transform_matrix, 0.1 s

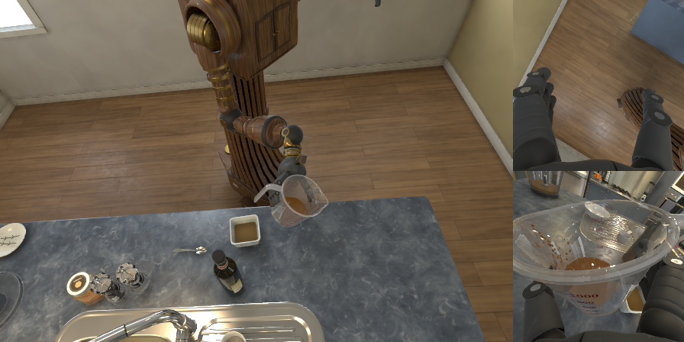R 603 -427 163, 62 -73 -28, -60 -68 43, 116, tips 0 -73 145, 23 64 146, 0 62 147, -23 59 147. L 419 372 437, 43 -5 -90, -30 -95 -9, 126, tips 0 76 145, 23 -74 147, 0 -74 147, -23 -74 147. Camera 933 -810 1022, -47 37 -80, 72 69 -10
right matrix: 0.505 -0.596 0.624 0.603 0.103 -0.677 -0.729 -0.427 0.857 0.433 -0.281 0.163; gripper: 0.116; thumb: 0.000 -0.073 0.145; index: 0.023 0.064 0.146; middle: 0.000 0.062 0.147; ring: -0.023 0.059 0.147
left matrix: 0.850 -0.303 0.431 0.419 -0.311 -0.949 -0.054 0.372 0.426 -0.088 -0.900 0.437; gripper: 0.126; thumb: 0.000 0.076 0.145; index: 0.023 -0.074 0.147; middle: 0.000 -0.074 0.147; ring: -0.023 -0.074 0.147

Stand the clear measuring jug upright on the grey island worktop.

right matrix: 0.452 -0.567 0.688 0.646 0.092 -0.738 -0.669 -0.399 0.887 0.365 -0.281 0.154; gripper: 0.101; thumb: 0.000 -0.043 0.152; index: 0.023 0.044 0.148; middle: 0.000 0.042 0.149; ring: -0.023 0.043 0.149
left matrix: 0.850 -0.303 0.431 0.418 -0.310 -0.949 -0.055 0.372 0.426 -0.087 -0.900 0.436
